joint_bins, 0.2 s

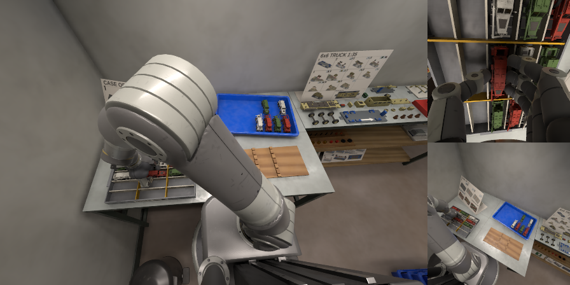R joints -66 28 -5 116 -18 38 60, 321 425 55, 13 0 -99, 99 -1 13, 26, tips 0 -26 176, 30 23 179, 0 23 178, -30 23 178. Torso joints 694. Base. Head -5 57. Camera 9 151 770, 54 -4 -84, -8 -100 0

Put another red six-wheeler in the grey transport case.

128 128 128 128 128 128 128 48 128 128 128 128 128 128 128 128 128 128 128 128 128 128 128 128 128 128
